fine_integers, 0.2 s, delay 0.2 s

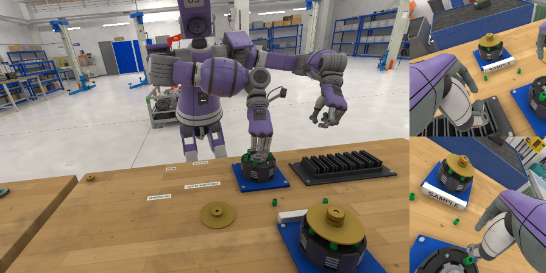R 567 53 126, 0 -2 -100, 93 -38 1, 15, tips 15 25 124, 15 68 125, 6 44 74, -10 40 66. L 538 260 167, -7 -37 -93, -98 18 0, 7, tips 18 -31 106, 18 -63 108, 6 -43 74, -10 -40 66. Base. Camera 1045 -217 440, -89 18 -41, 24 97 -9
56744,5346,12646,25955,17463,-155,1545,1482,2511,12448,1541,6758,12506,645,4352,7402,-980,4048,6555,53845,25994,16680,18131,-21642,3540,692,1782,-3102,10596,1784,-6257,10789,644,-4330,7442,-987,-4026,6566,0,0,0

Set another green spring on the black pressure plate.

61982,5198,8916,23138,21159,-7,1561,1501,2497,12470,1530,6779,12505,640,4355,7396,-983,4041,6488,53864,25988,16671,18128,-21641,3543,688,1768,-3112,10684,1784,-6227,10782,638,-4401,7391,-991,-4057,6497,0,-2,0
